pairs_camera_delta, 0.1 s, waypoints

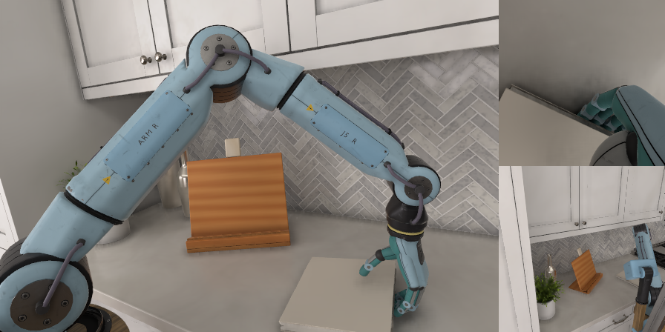R 262 239 661, -48 68 55, 68 69 -25, 55, tips 15 11 125, 22 81 126, 4 80 125, -13 83 122, -28 90 108. Camera 1362, -11 -97 -23

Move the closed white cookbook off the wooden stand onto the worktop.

position x=+0 y=+0 z=-1 rotation rx=-3.9 ry=+1.8 rz=-4.8 grip=+15 thumb thumb_x=+0 thumb_y=-6 thumb_z=+0 index index_x=-1 index_y=+8 index_z=+0 middle middle_x=+1 middle_y=+16 middle_z=-1 ring ring_x=+0 ring_y=+6 ring_z=+0 little little_x=+0 little_y=+9 little_z=-2
